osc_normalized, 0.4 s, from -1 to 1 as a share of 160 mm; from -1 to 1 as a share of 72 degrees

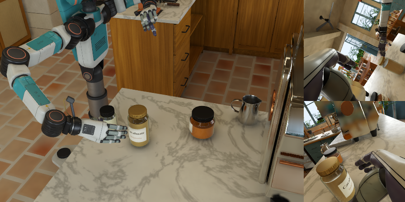R 398 -553 141, 18 83 -53, 98 -21 1, 93, tips 15 -10 122, 21 103 119, 4 105 123, -13 106 120, -28 101 99. L 379 -60 310, 47 -52 -71, 6 82 -57, 87, tips 15 4 122, 24 -98 121, 6 -99 123, -9 -32 79, -18 -32 70. Camera 877 -1377 909, -29 76 -58, 94 34 -4

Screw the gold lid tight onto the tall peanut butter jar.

[-0.063, 0.004, 0.058, -0.036, 0.008, 0.004, -1.00, 0.000, 0.000, 0.000, 0.000, 0.000, 0.000, 0.000, 0.000, 0.000, 0.000, 0.000, 0.000, 0.000, 0.000, 0.000, -0.002, 0.001, -0.001, 0.000, 0.000, 0.000, -0.88, 0.000, 0.000, 0.000, 0.000, 0.000, 0.000, 0.000, 0.000, 0.000, 0.000, 0.000, 0.000, 0.000, 0.000, 0.000]
